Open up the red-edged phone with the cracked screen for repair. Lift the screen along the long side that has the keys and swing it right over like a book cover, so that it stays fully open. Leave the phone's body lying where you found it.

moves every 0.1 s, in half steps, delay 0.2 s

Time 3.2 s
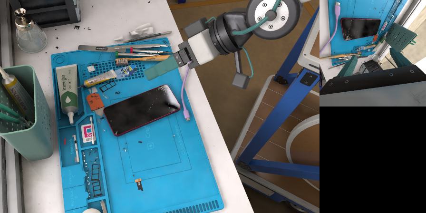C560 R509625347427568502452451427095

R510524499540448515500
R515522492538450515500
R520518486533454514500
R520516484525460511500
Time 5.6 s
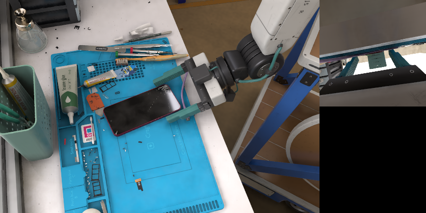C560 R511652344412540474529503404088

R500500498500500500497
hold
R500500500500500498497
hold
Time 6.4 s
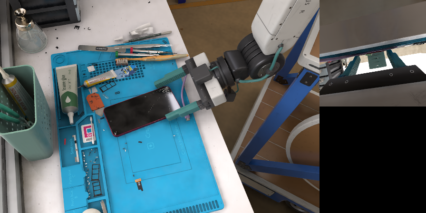C560 R511652344412540474529503404077

R503502492
R505502491
R503502492500500500497
hold
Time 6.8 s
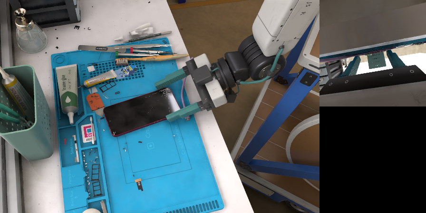C560 R511652343412540474529503404076

R500502498
hold
hold
R500500500500500500500
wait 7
R500500500500500500505
hold
hold
hold
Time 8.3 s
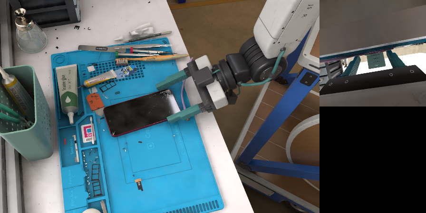C560 R511652343412540475529503404076

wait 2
R500498500500500502500
R502494500499498508500
R502492498498498514497
R502494498499500510509
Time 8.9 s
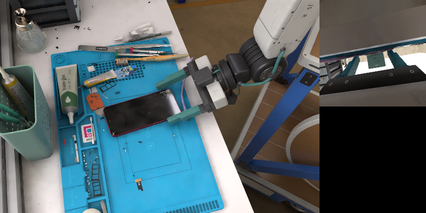C560 R511652343412539475529503404081

R502500496
hold
R500502498500500500497
R500504500
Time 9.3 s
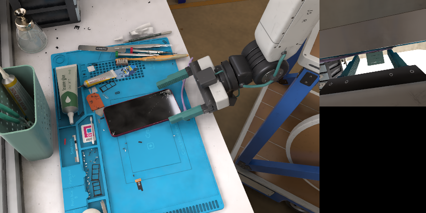C560 R512651342409533474529504404078

R500504502
R500504502
R500504500
hold
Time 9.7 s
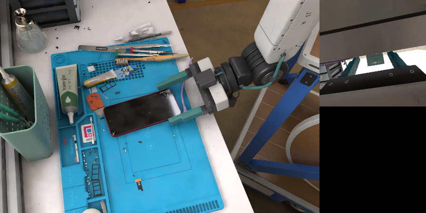C560 R512652342409533474529505404076

hold
hold
hold
hold
R500506498496500498497
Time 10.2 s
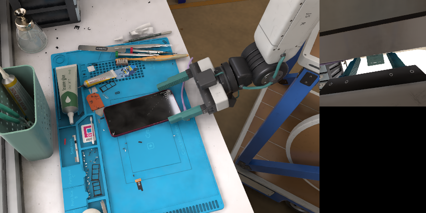C560 R512652342409533474529505404075

hold
R500508498495500495500
R500510498
R502510498497500496497
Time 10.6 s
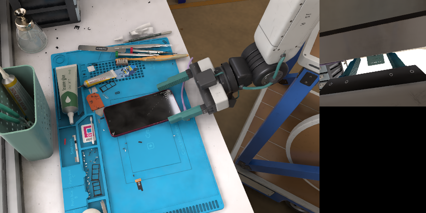C560 R512652342409532474529504404075

hold
R502510498497500496497
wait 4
R500512498497500494490
R500512498497500494490
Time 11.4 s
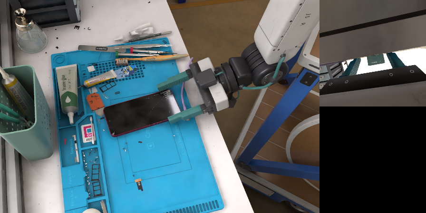C560 R512652342409532474528503404074

R500514498497500496490
hold
hold
hold
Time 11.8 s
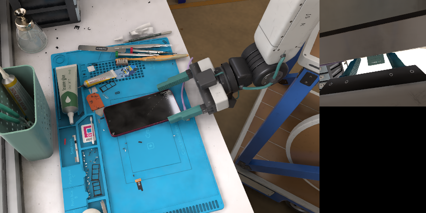C560 R512652342409532474528504404074

R500514498497500488500
R500514498500500482500
R500514498500500480500
R500514500503500478500
R500514500503500476500
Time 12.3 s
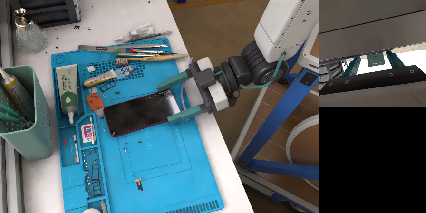C560 R512652342410535475528503404074

R500512500503500476500
R500512500503500478500
R500514500505500478500
R500514500505500478500
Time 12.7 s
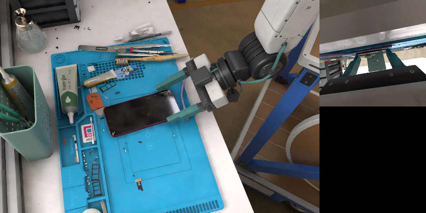C560 R512652342415547476529504404074

R500514498504500480500
R500514498502500486500
hold
hold
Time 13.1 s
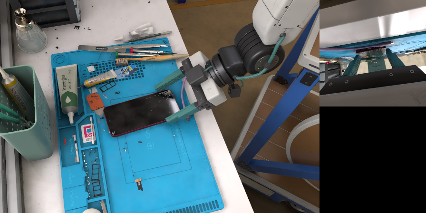C560 R511652342423560479529504404074

R500514500501500488500
R500514500504500482500
R500514500504500480500
R500514500505500478500
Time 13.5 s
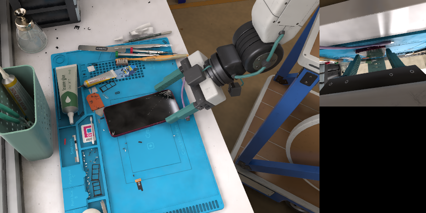C560 R511652342425564480529504404074

R500514502507500479500
R500514502506500481500
R502514502506500481500
R502514502506500481500
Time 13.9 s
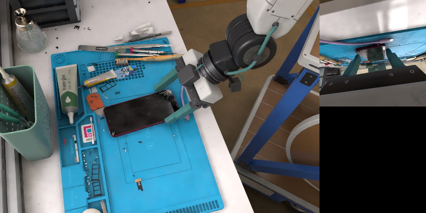C560 R511652342435574483530504405074

R502516502506502481500
R502514500504500480500
hold
R504514500501500494500
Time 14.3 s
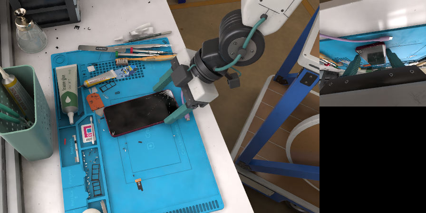C560 R511653342445582487530505405074

hold
hold
hold
R502510500500500498514
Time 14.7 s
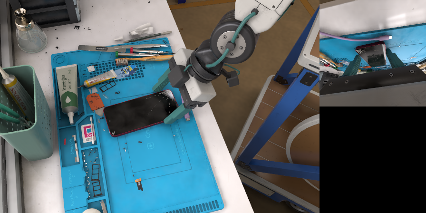C560 R511653342449585488530505405074

R502506500500500498512
R504502500
R504494500
R508474503
R510452503498502498500
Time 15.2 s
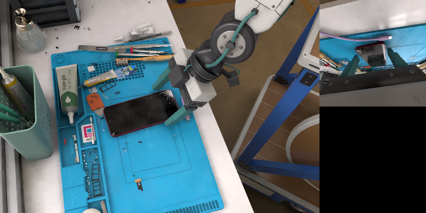C560 R511653342449585488530505405086

R508452503492512497500
R508464503484526496500
R510468503475542493500
R514466502467554490500
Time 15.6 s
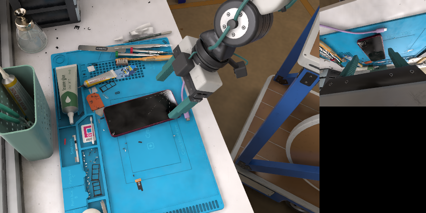C560 R513644342450585488524500403086

R520470500463558487500
R522476499463556487500
R523484495462556485500
R524488489462554483500
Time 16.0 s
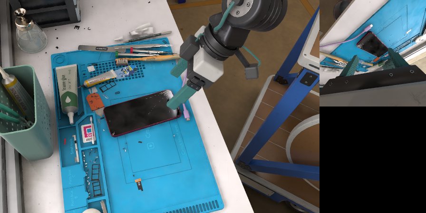C560 R516637343451586486483475405086

R524492485462554483500
R525496481460554481500
R523500479458552481500
R521502476458550481500
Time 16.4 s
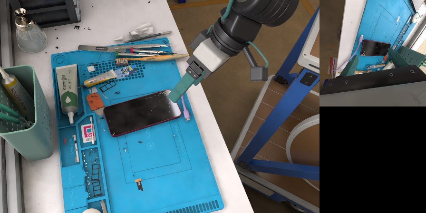C560 R522634340455587480442455432086

R517506476458550483500
R513508475458550483500
R509510479458552483500
R504510480458552485500
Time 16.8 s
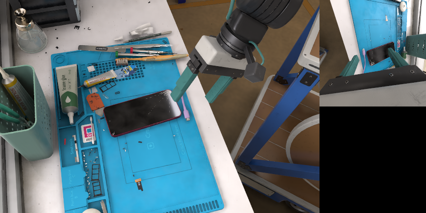C560 R526635335458585469416450477086

R498512484457552487500
R491512489457552489500
R484512496457554491500
R480510502459554493500
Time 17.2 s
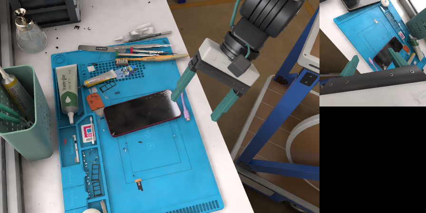C560 R526637331454579461411459522086

R474510513460554497500
R471512523462556501500
R467510536461558505500
R466506546465556510500
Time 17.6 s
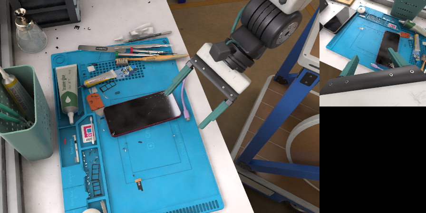C560 R521640332438568460433481572086

R472502545474546511500
R483500536483532508500
R494498519491516505500
R497498506
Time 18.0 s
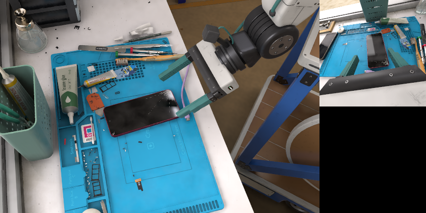C560 R514641341421555472466498594086

hold
R500500500500500500500
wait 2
R498508500496500514497
R498518500493500525507
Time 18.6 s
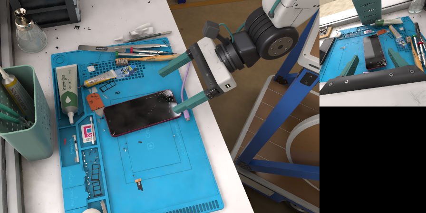C560 R513641343419553475470500595086

R500520500490500529500
R502518500490500531500
R502518498490500531500
R500518498490500531500
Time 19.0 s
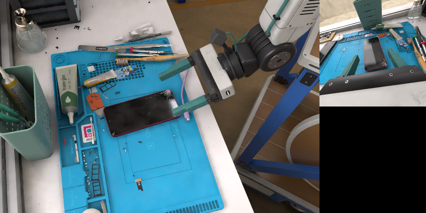C560 R513643343412539473470500595083

R500516498490500531500
R500516500493500527500
R500510500496500518500
hold
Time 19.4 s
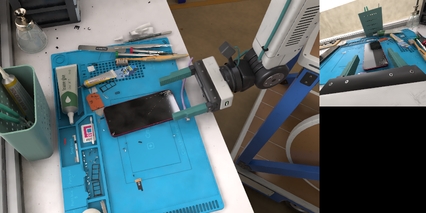C560 R513648343405514470470500595083

hold
hold
R500502500
R498506500
R496510500
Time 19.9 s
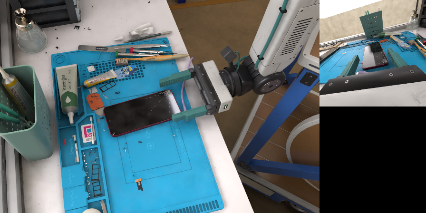C560 R513648343405508470470500595083

R496510500
R498508500
R500506500
R500506500
